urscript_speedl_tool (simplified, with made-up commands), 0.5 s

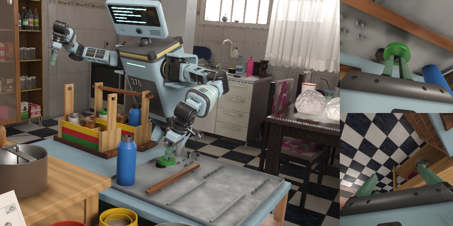R -669 261 2142, -22 97 -9, 38 0 -93, 110. L 28 535 1455, -27 95 13, -42 0 -91, 17. Base. Camera 1397, 2 23 97, 100 -7 0

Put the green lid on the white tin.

right: speedl(in_tool([0.000, 0.000, 0.000, 0.00, 0.00, 0.00]), a=5)
right: rq_move(0)
left: speedl(in_tool([-0.206, 0.063, -0.066, -0.03, -0.01, -0.20]), a=5)
left: rq_move(255)
set_base([0.000, 0.000, 0.000])
